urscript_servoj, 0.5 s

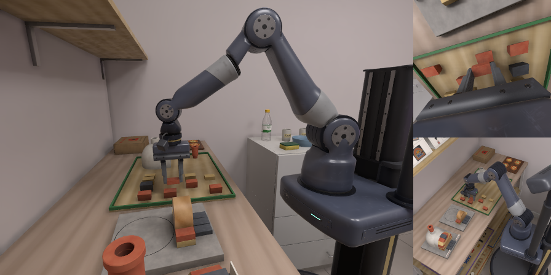R joints 17 44 80 0 56 -103, 531 -147 61, 0 0 -100, 100 -8 0, 39. Torso joints 516. Base. Camera 592 465 335, -27 -94 -22, -96 28 -1
servoj([0.3025, 0.7607, 1.3965, 0.0000, 0.9822, -1.7918])
rq_move(165)
set_torso([0.516])
set_base([0.000, 0.000, 0.0000])

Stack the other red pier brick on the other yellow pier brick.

servoj([0.0685, 0.7138, 1.4751, 0.0022, 0.9521, -1.5928])
rq_move(178)
set_base([0.000, 0.000, -0.0001])
